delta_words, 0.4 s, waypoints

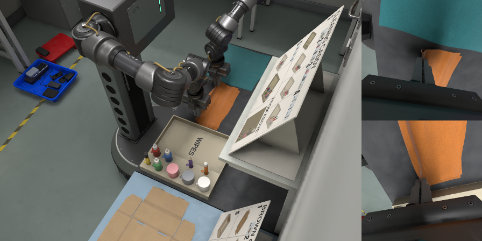R -24 1217 950, 2 100 -1, 88 -3 -48, 2. L 70 1217 1121, 2 100 -1, 88 -3 -48, 2. Base. Camera 1253, -6 80 60, 100 8 0

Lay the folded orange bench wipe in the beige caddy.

R right 14 up 39 near 8 tipleft 1 close 1 L right 14 up 40 near 7 tipaway 1 tipleft 1 close 2 B500500500
